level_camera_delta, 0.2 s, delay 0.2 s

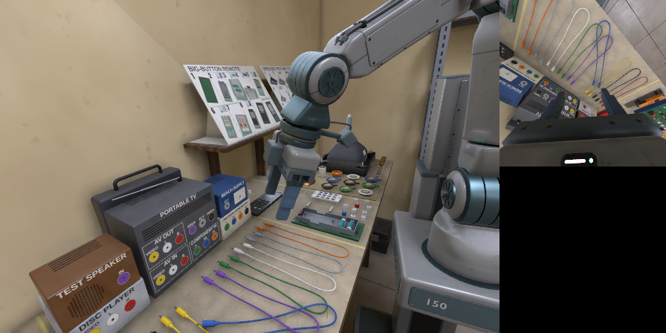R 32 210 387, -31 94 10, 16 16 -97, 69. Base. Camera 479, -3 33 94, 100 9 0

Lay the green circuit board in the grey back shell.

R500500501 B376505450
